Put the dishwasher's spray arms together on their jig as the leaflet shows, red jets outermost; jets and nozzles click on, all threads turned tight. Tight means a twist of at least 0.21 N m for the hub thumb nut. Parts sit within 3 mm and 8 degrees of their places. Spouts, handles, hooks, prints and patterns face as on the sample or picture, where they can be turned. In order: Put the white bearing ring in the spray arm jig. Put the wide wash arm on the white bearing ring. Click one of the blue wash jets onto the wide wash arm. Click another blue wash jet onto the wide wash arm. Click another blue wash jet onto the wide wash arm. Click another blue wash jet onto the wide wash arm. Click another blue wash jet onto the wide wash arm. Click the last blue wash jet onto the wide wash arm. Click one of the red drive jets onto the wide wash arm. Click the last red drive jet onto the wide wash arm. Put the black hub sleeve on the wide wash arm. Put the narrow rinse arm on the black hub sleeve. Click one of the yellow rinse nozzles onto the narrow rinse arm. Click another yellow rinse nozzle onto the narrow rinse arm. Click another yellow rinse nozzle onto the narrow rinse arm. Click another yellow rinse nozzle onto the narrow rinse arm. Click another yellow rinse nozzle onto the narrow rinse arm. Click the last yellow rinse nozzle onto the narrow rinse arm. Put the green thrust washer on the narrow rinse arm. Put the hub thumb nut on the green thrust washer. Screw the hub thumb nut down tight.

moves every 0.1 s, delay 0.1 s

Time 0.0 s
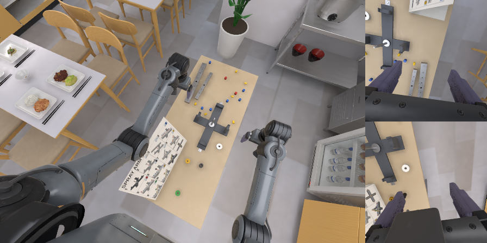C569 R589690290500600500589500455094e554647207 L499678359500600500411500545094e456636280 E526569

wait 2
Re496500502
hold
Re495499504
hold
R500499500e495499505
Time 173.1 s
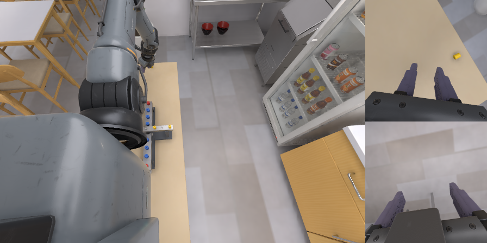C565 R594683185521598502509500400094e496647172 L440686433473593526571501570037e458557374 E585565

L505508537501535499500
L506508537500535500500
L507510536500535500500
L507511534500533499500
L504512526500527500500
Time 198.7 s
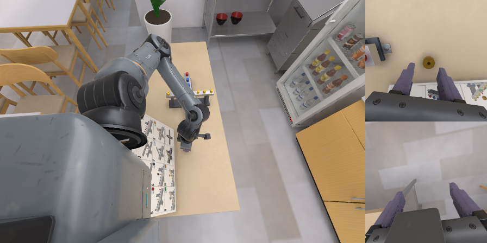C565 R596685189521598502509500400094e498649175 L507697305501600500481500402047e476604369 E585565

hold
hold
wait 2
L500500500
hold
L500504500
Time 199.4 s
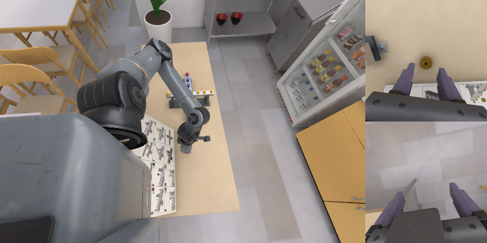C565 R596685189521598502509500400094e498649175 L507697305500600500481500402047e476604369 E585565

L500512500
L500517500
L500519499
L500518499
L500517500500500500500
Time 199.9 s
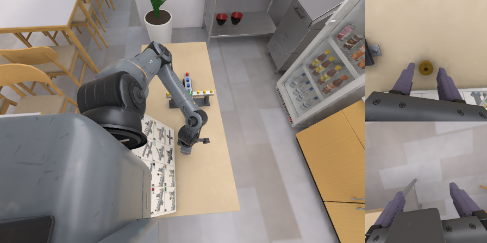C565 R596685189521598502509500400094e498649175 L507706305500600500481500402047e475607368 E585565

L499513500500500500460
L500506500500500500460
L500501500500500500460
hold
L500499500500500500463
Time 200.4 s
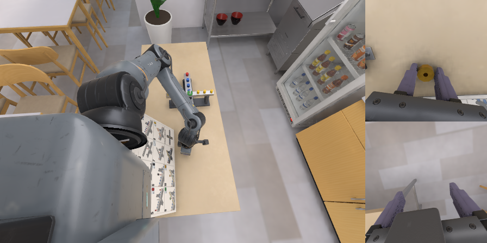C565 R596685189521598502509500400094e498649175 L507709305500600500481500402031e475609367 E585565

hold
L501493503500497500500
L501481509500491500500
L501472518500483500500
R500500501 L502470527500475500500
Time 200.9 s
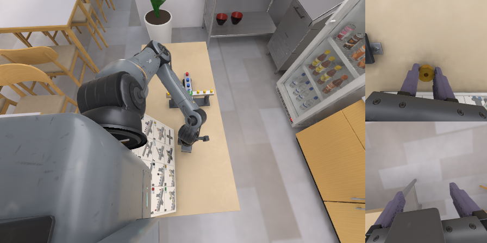C565 R596685189521598502509500400094e498649175 L507702309500600500495500400031e473603370 E585565

L502473533500469500500
L502476535500466500500
L502479534500466500500
L503481534500466500500
L502482535500466500500
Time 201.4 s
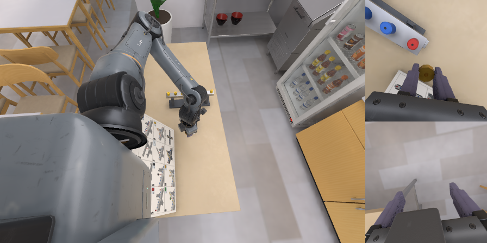C565 R596685189521598502509500400094e498649175 L508689327500600500555500417031e467581377 E585565

L502483536500466500500
L502484535500466500500
L503485535500466500500
L503486535500465500500
L502487535500465500500
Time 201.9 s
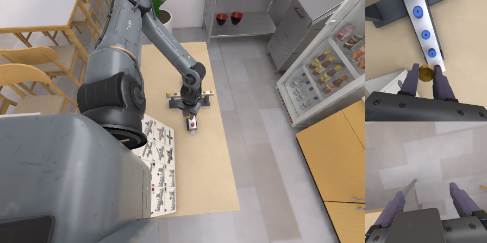C565 R596685189521598502509500400094e498649175 L510680347500600500595500468031e462562378 E585565

L502487536500466500500
L503488536500466500500
L503489535500465500500
L502490535500465500500
L502491536500466500500e494494498
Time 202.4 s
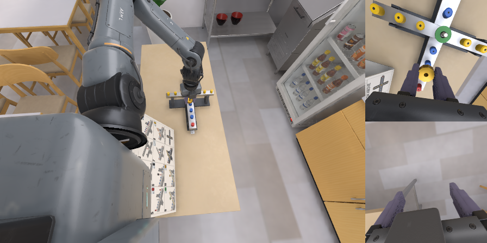C565 R596685189521598502509500400094e498649175 L511674367500600500594500534031e458552377 E585565

L502493536501466500500e494499499
L502497531501470500500
L501502523500477500500
L501504514500485500500
hold
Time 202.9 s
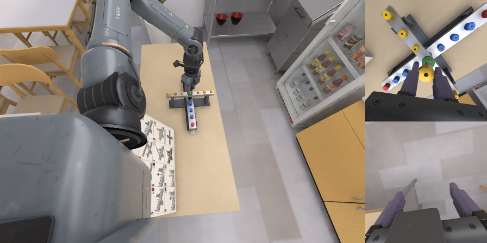C565 R596684189521598502509500400094e498649175 L512673382500600500566500575031e457553377 E585565

L500500501
hold
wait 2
L500505500
L500510500
L500511499
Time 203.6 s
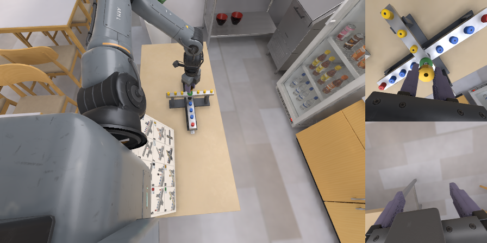C565 R596684189521598502509500400094e498649175 L512674382500600500566500575031e458554377 E585565

L500510500
L499509500
L500506500
L500503499
L499501499
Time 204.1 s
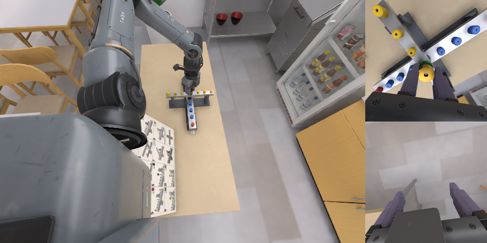C565 R596684189521598502509500400094e498649175 L512679382500600500566500575031e459557377 E585565

hold
hold
L499501499499521500500
L499501499500542501500
L499501499500549501500
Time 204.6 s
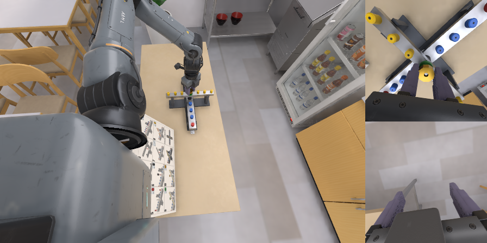C565 R596684189521598502509500400094e498649175 L512679382500600500586500551031e459557377 E585565

L499501499500550501500
L499501499500551501500
L499501499499551501500
L499501499500550501500
L499501499500550501500
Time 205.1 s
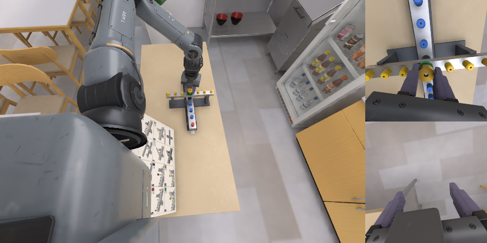C565 R596684189521598502509500400094e498649175 L512679382500600500591500459031e460556377 E585565

L499501499500550501500
L499501499500550501500
L499501499500550501500
L499500499500550501500
L500500499500551500500
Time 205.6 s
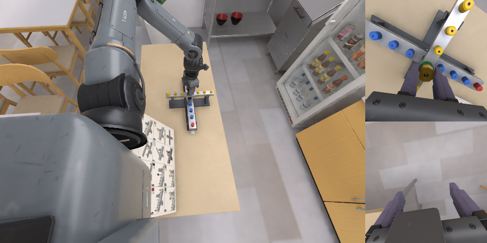C565 R596684189521598502509500400094e498649175 L512679382500600500519500402031e461555377 E585565

L500500499500551500500
L500500499500550500500
L500500499500550500500
L500500499500550500500
L500500499500550500500e500500500
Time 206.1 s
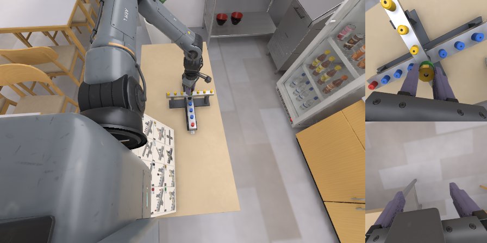C565 R596684189521598502509500400094e498649175 L512679382500600500431500428031e463553377 E585565

L500500499500550500500
L500500499500547500510
L500500499500529500509
L500500499500510500500
hold
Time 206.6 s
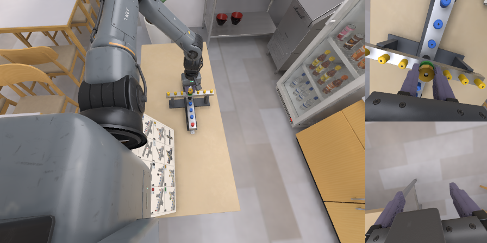C565 R596684189521598502509500400094e498649175 L512679382500600500401500484031e463553377 E585565

hold
L500500500
L500500501500496500500
L500500500500478500500
L500500500500458500500
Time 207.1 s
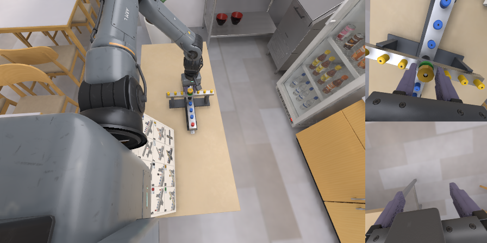C565 R596684189521598502509500400094e498649175 L512679382500600500405500470040e463553377 E585565

L500500500500449500500
L500500500501447500500
L500500500501447500500
L500500500500447500500
L500500500500447500500
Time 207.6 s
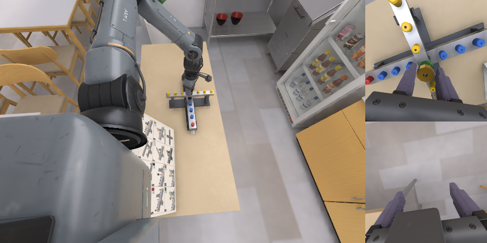C565 R596684189521598502509500400094e498649175 L512679382500600500473500404040e462554377 E585565

L500500500500447500500
L500500500500447500500
L500500500500448500500
L500500500501448500500
L500500501501447500500
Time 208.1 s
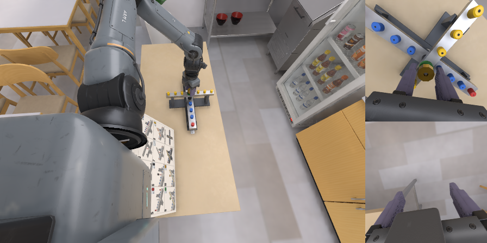C565 R596684189521598502509500400094e498649175 L512679382500600500567501426040e461556377 E585565

L500500500500447500500
L500500500500447500500
L500500500500447500500
L500500500500447500500
L500500500500447500500
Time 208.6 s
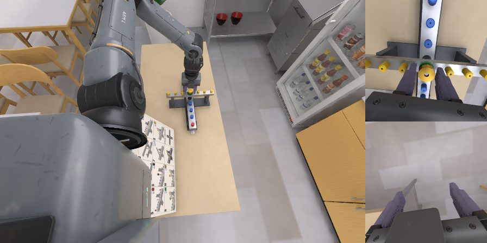C565 R596684189521598502509500400094e498649175 L512679382500600500598500518040e460556377 E585565

L500500500500448500500
L500500500500447500500
L500500500500447500500
L500500500500447500500
L500500500500447500500
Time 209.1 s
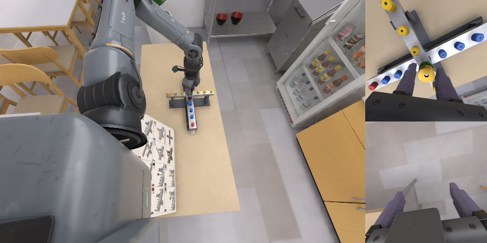C565 R596684189521598502509500400094e498649175 L512679382500600499537500593040e459557378 E585565

L500500500500447500500
L500500499500448500500
L500500499500448500500
L500500500500447500500
L501500501500447500500
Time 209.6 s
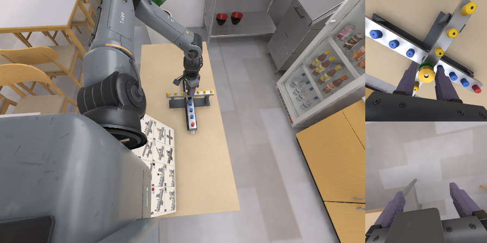C565 R596684189521598502509500400094e498649175 L512679382500600500441500581040e458558378 E585565

L500500501500451500500
L499500500500470500500
L500500500500489500500
hold
L501500500500500500482
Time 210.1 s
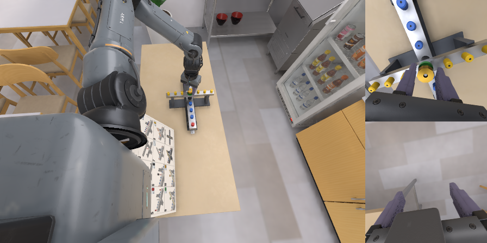C565 R596684189521598502509500400094e498649175 L512679382500600500411500545040e458558378 E585565

hold
hold
hold
hold
hold
hold
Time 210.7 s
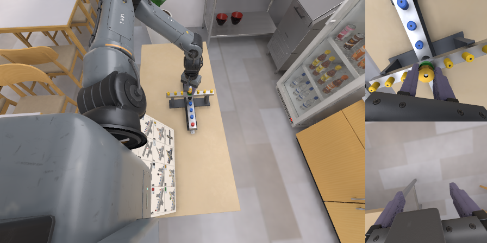C565 R596684189521598502509500400094e498649175 L512679382500600500411500545031e458558378 E585565

hold
L500500500500523500500
L500500500500545500500
L500500500500552500500
L500500500500553500500
L500500500500553500500
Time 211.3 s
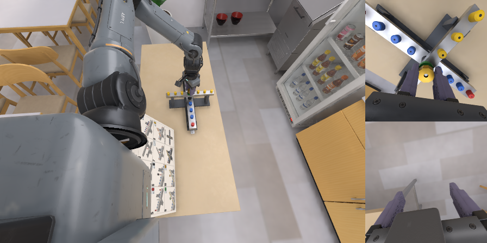C565 R596684189521598502509500400094e498649175 L512679382500600500464500593031e459557378 E585565

L500500499500553500500e500501500
L500500499500553500500
L500500499500553500500
L500500499500553500500
L500500499500553500500
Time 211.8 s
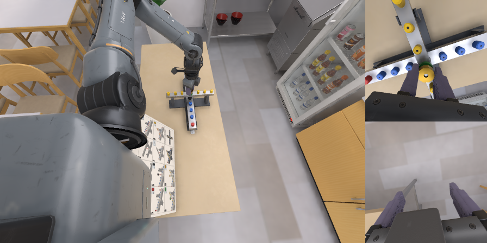C565 R596684189521598502509500400094e498649175 L512679382500600500560500580031e459557377 E585565

L500500499500553500500
L500500499500553500500
L500500498500553500500
L500500498500553500500
L499500498500553500500
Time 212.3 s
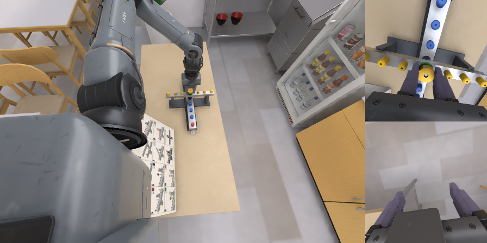C565 R596684189521598502509500400094e498649175 L512679382500600500600500491031e460556377 E585565

L499500498500553500500
L499500498500553501500e500499500
L499500498500553501500
L499500499500552500500
L499500499500552501500
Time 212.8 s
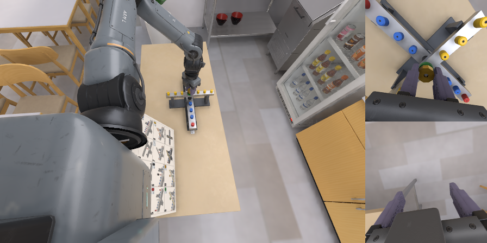C565 R596684189521598502509500400094e498649175 L512679382500600500546500411031e461555377 E585565

L499500499500553501500
L499500499500553500500
L499500499500553500500
L499500499500553501500e501498500
L499500499500553500500
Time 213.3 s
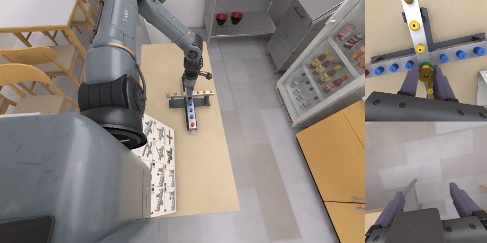C565 R596684189521598502509500400094e498649175 L512679382500600500450500414031e462554377 E585565

L499500500500553500500
L499500500500553500500
L499500500500550500510e501499500
L499500500500531500508
hold
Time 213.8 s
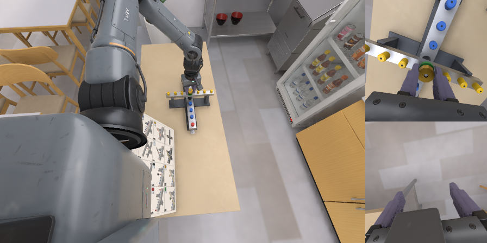C565 R596684189521598502509500400094e498649175 L512679382501600500401500483031e463553377 E585565

hold
L499500500500500500500
hold
L501500500500496500500
L501500500500478500500
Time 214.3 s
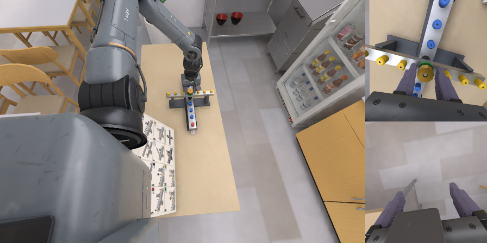C565 R596685189521598502509500400094e498649175 L512680382500600500402500482039e463553377 E585565

L500500500500458500500
L500500500500449500500
L500500500500447500500
L500500500500447500500
L500500500500447500500
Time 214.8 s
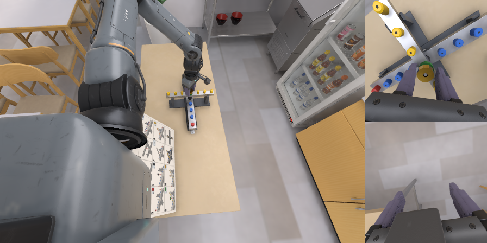C565 R596685189521598502509500400094e498649175 L512680382500600500455500411039e462554377 E585565

L500500500500447500500
L500500500500447500500
L500500500500447500500
L500500500500447500500
L500499500500447500500
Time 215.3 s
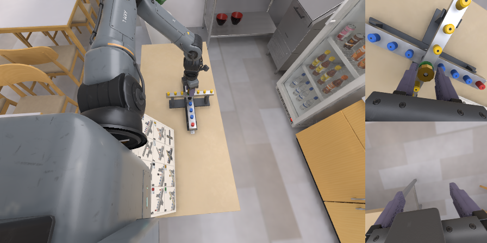C565 R596685189521598502509500400094e498649175 L512680382500600500552500414039e461556377 E585565

L500500500500448501500
L500500500500448501500
L500500500500447500500
L500500500500447500500
L500500500500447500500
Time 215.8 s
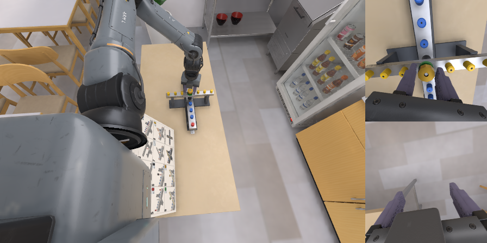C565 R596685189521598502509500400094e498649175 L512680382500600500600500498039e460557378 E585565

L500500500501448500500
L500500500500447500500
L500500500500447500500
L500500500500447500500
L500500499500447500500
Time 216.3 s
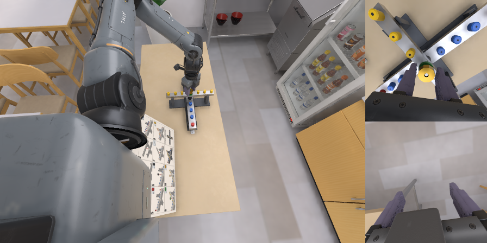C565 R596685189521598502509500400094e498649175 L512680382500600500555500584039e459557378 E585565

L500500500500447500500
L500500500500448500500
L500500500500447500500
L500500500500447500500
L500500501500447500500
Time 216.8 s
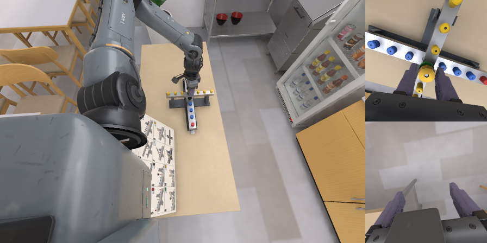C565 R596685189521598502509500400094e498649175 L512680382500600500458500591039e459558378 E585565

L500500500500447500500
L500500500500451500500
L500500500500470500500
L500500500500490500500
hold
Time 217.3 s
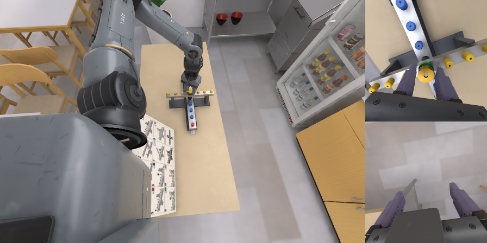C565 R596685189521598502509500400094e498649175 L512680382500600500411500545039e458558378 E585565

L500500500500500500482
hold
hold
hold
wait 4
L500500500500523500500
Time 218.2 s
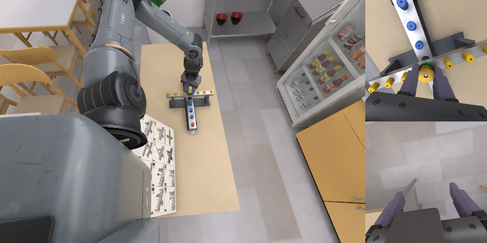C565 R596685189521598502509500400094e498649175 L512680382500600500411500545031e458558378 E585565

L500500500500545500500
L500500500500552500500
L500500500500552500500e499501500
L500500500500553500500
L500500500500553500500
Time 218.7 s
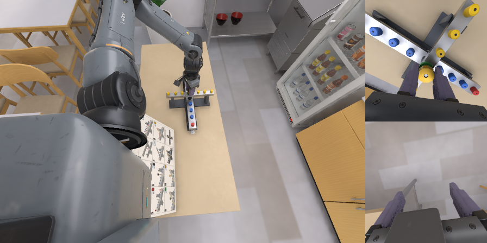C565 R596685189520598502509500400094e498649175 L512680382500600500474500596031e458558378 E585565

L500500499500553500500
L500500499500553500500
L500500499500553500500
L500500499500553500500
L500500498500553500500
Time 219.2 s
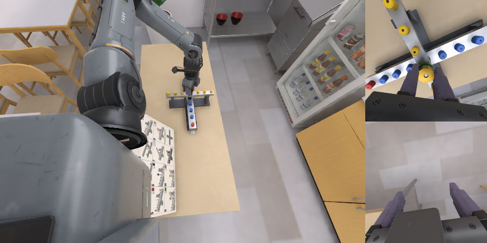C565 R596684189521598502509500400094e498649175 L512679382500600500568500574031e459557377 E585565

L500500498500553500500
L500500498500553500500
L500500498500553500500
L499500498500553501500
L499500498500553501500
